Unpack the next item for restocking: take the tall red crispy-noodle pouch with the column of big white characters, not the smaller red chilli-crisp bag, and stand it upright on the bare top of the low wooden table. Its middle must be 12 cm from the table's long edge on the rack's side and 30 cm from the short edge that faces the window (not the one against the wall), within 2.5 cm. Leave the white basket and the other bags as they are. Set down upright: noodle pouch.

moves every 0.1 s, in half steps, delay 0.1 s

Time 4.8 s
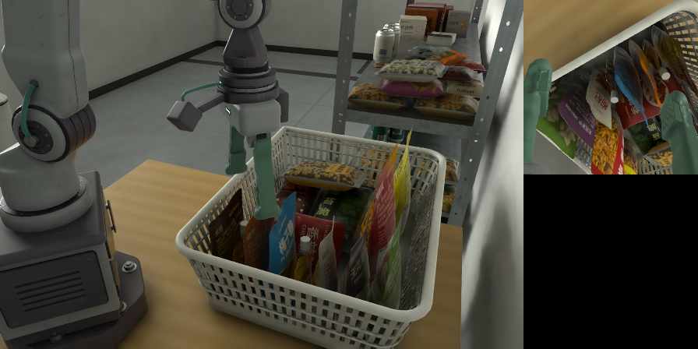C530 R498574364500600500463500593100

hold
R510500506500498500500
R525500517500494500500
R547500531500488500500
R568500544500480500500
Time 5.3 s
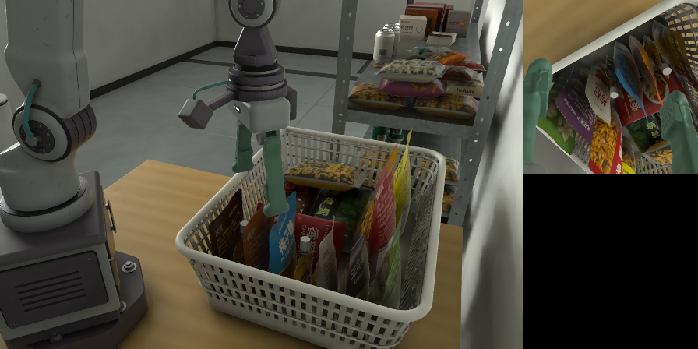C530 R502573366500600500460500592100

R581502553500472500500
R587502555498466499500
R586500554500464497500
R581500553501464498500
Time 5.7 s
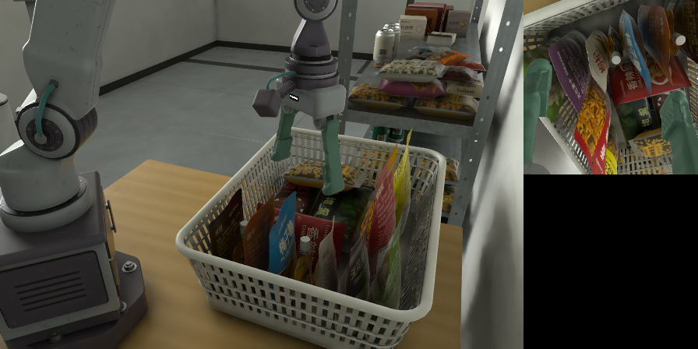C530 R519574377500600499441501581100

R581500553501462498500
R583502551500462497500
R584502553500464497500
R587504555500468497500
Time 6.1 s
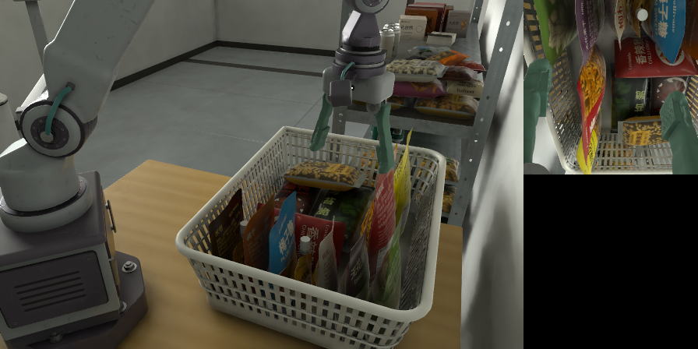C530 R537574389501600499422501562100

R581506553501472498500
R572508545500480500500
R565510538498488499500
R552518532500492497500
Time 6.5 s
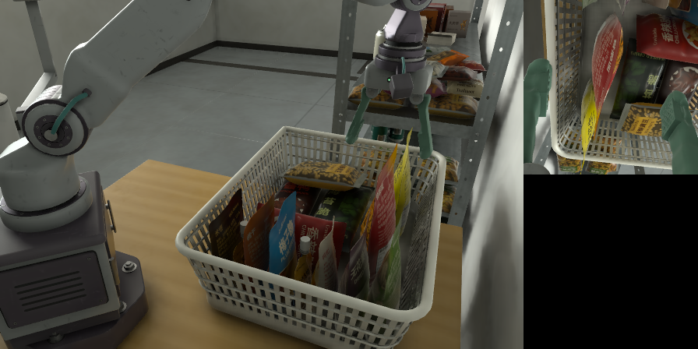C530 R553575400500600499412501547100

R536524523
R519516512501500498500
R507506504
hold
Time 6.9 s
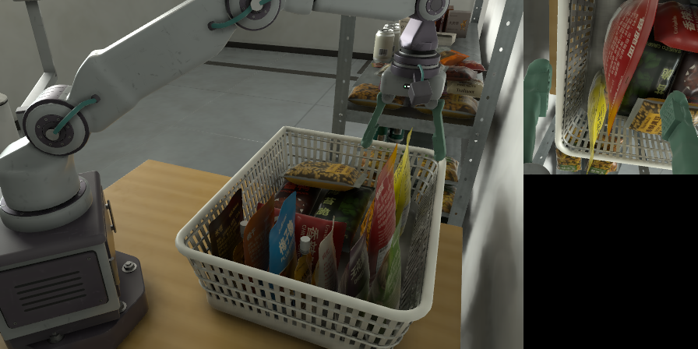C530 R559578404501600499411502545100

hold
R493514505
R486530509502502501500
R481548515
R481558515502502501500
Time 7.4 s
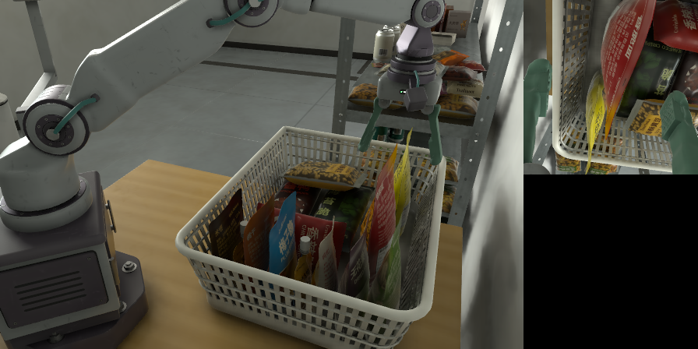C530 R558582405501600499411501545100

R486554509
R493540505
R497522503
hold
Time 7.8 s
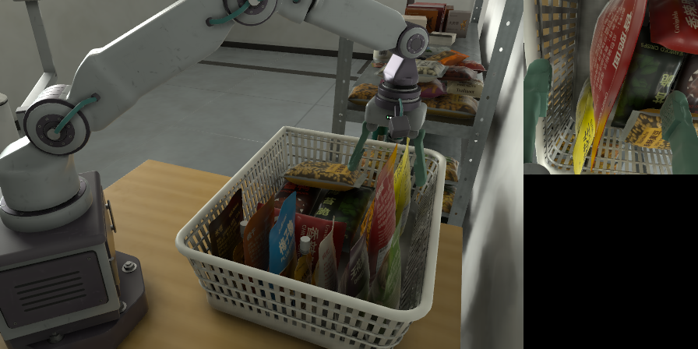C530 R555592407500600500411500546100

hold
hold
R501498498500500500460
R501498498500500500460
R500500500500500500460
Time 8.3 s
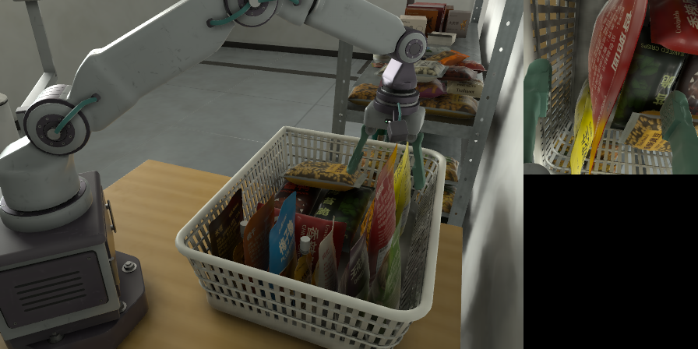C530 R555593407501600500411500546100

R500500500500500500460
R500500500500500500460
R500500500500500500460
R500500500500500500465
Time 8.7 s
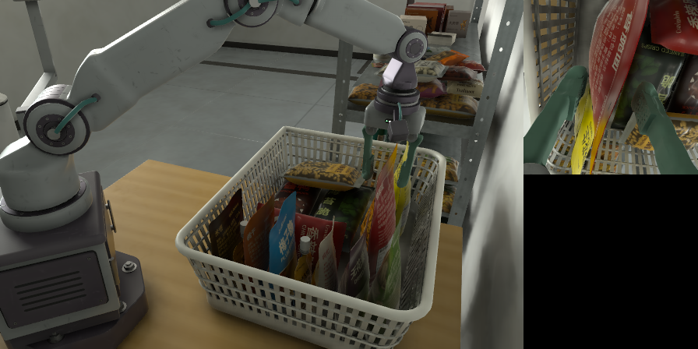C530 R555593407500600500411500546035

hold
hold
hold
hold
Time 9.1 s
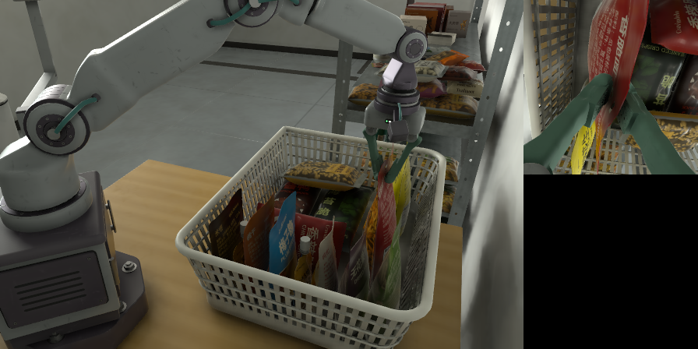C530 R555593407500600500411500546001

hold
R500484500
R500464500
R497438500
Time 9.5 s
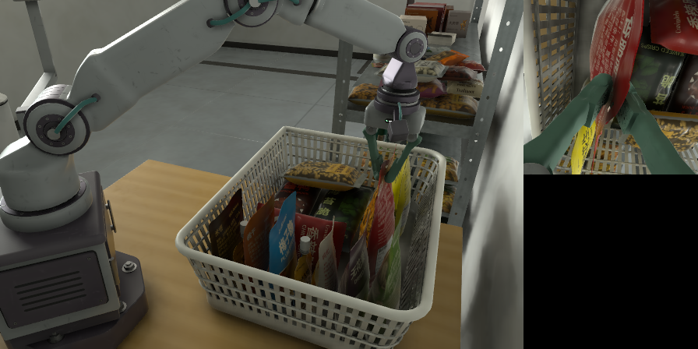C530 R555592407500600500411500546001

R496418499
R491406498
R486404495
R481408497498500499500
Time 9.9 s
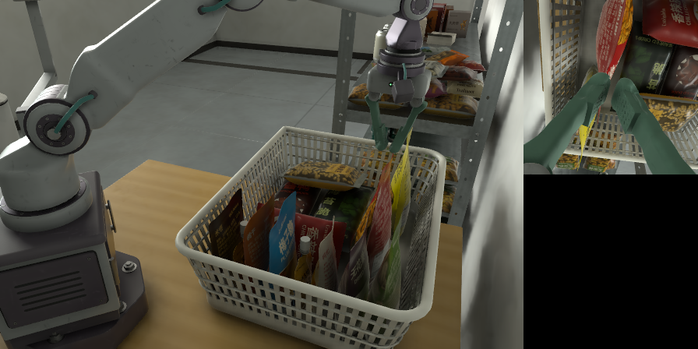C530 R554576407501600500411501546000

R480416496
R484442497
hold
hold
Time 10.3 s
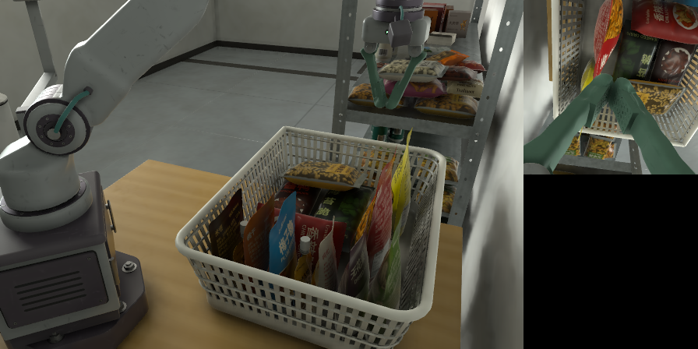C530 R550559406502600500411502546000

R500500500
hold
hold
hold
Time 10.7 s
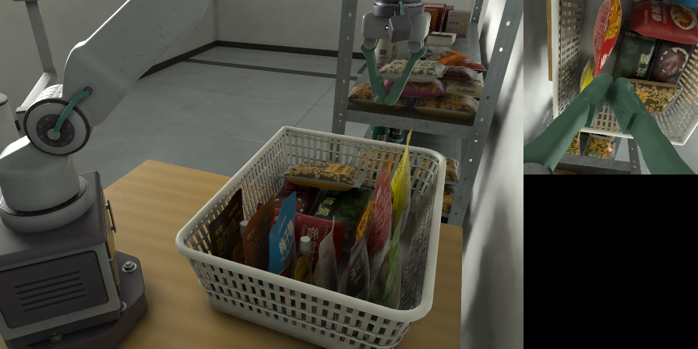C530 R550558406501600500411502546000

R504516498500500500540
R510536495500498500540
R514560493500496500540
R517578493502496501540
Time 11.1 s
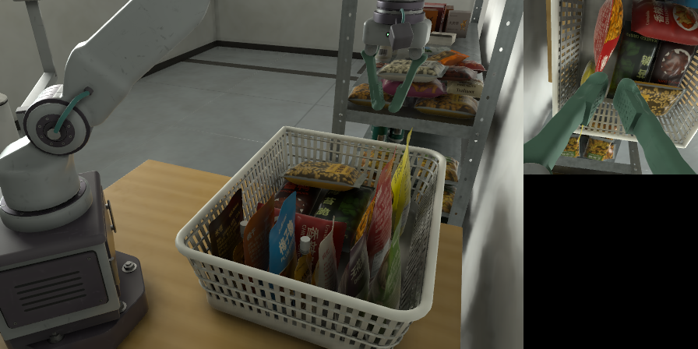C530 R551562405501600500411502546017

R515590495500496503540
R511592496500496503540
R505590497500498500531
R501582498
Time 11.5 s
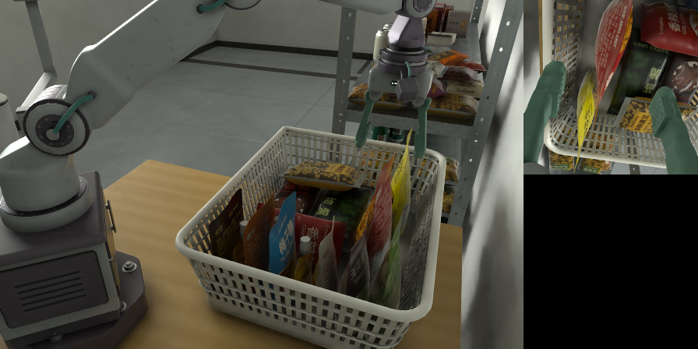C530 R554580404500600500410500543089

R500564500
R500544500
R500520500
R500506500
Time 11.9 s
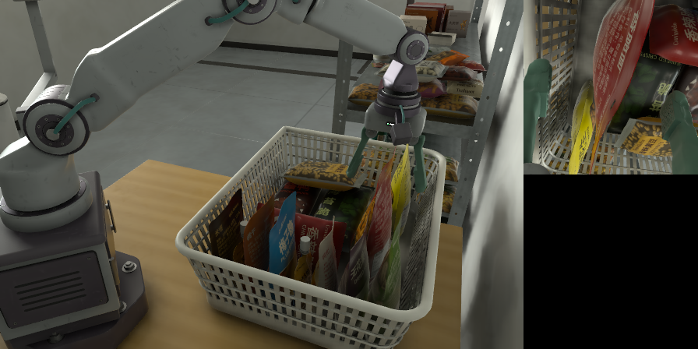C530 R554594404500600500410500543100

hold
hold
R500500500500500500460
R500500500500500500460
R500500500500500500460
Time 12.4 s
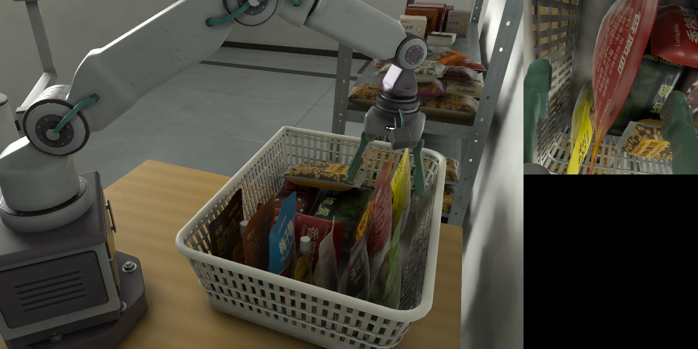C530 R554595404500600500410500543097

R500500500500500500460
R500500500500500500460
R500500500500500500460
R500500500500500500471
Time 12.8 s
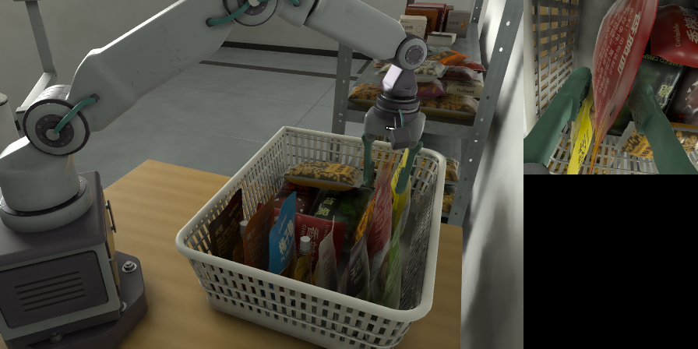C530 R554595404500600500410500543029

hold
hold
hold
hold
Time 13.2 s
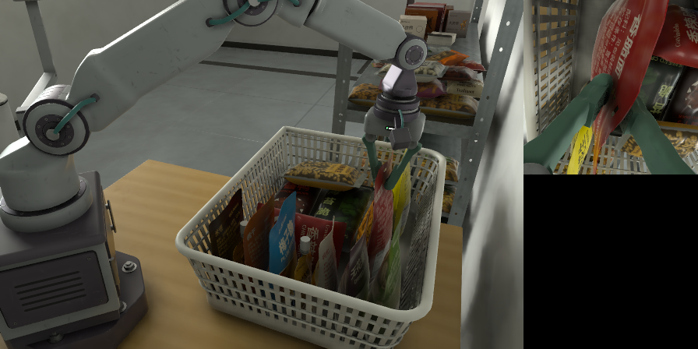C530 R554595404500600500410500543000

hold
R500482500
R500462500
R500438500
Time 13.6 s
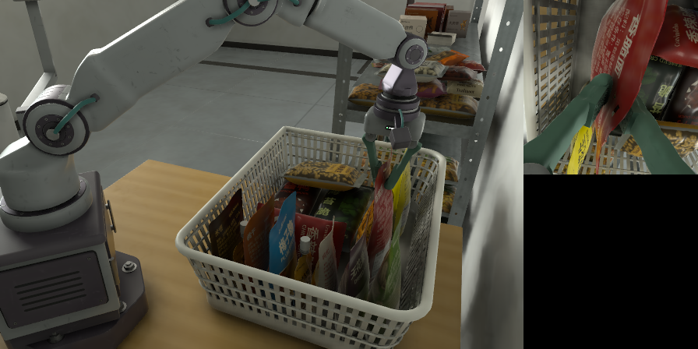C530 R554594404500600500410500543001

R497418500
R493406499
R489402498
R487406497
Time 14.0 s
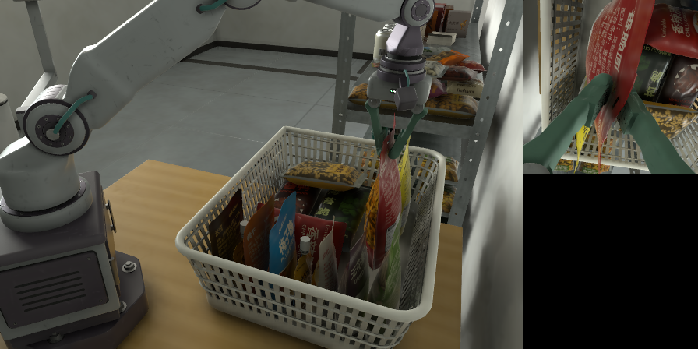C530 R554578404500600500410500543000

R487414497
R487432497
R490454499
R494478500
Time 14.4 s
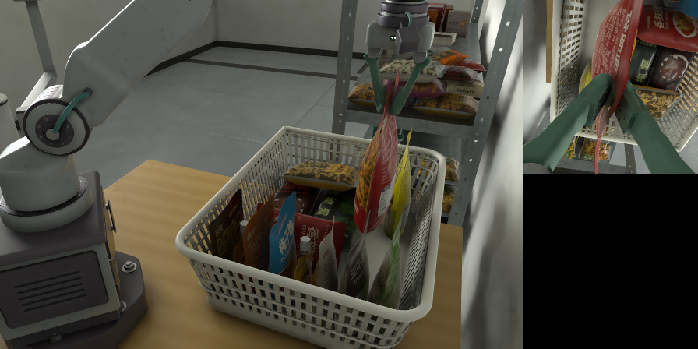C530 R551559403501600500410501543000

hold
hold
hold
hold
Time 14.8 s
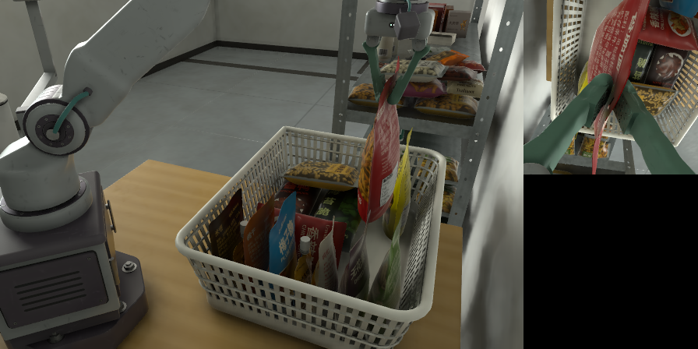C530 R550557403500600500410500543000

hold
R495492503
R489484506
R480474514
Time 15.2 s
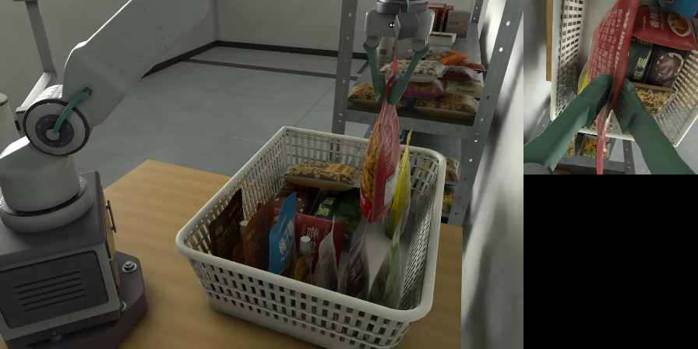C530 R550556403500600500410500543000

R470468522
R458466532
R447470539
R436478545
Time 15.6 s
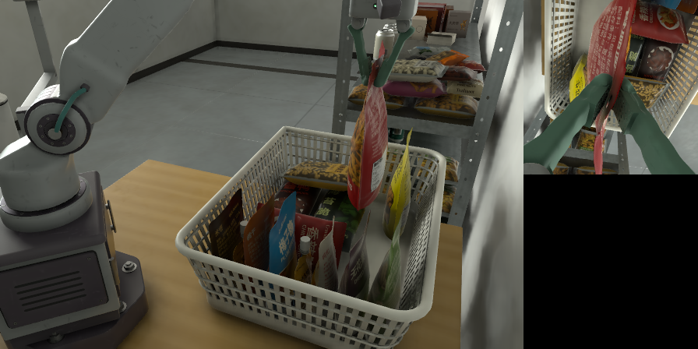C530 R543550408501600500410501543000

R427486553
R419494559
R416498562
R416498562
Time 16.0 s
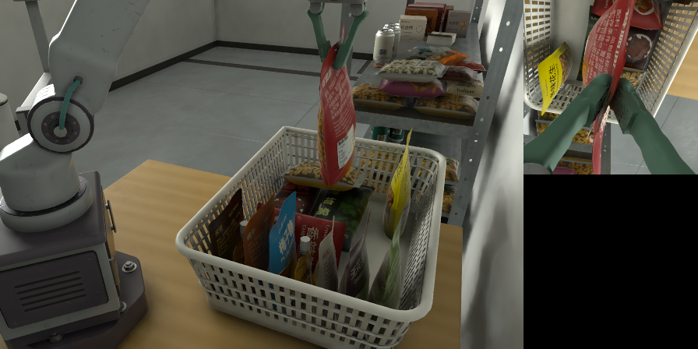C530 R528547419501600500410501543000

R416498562
R413498562
R413498562
R415498564
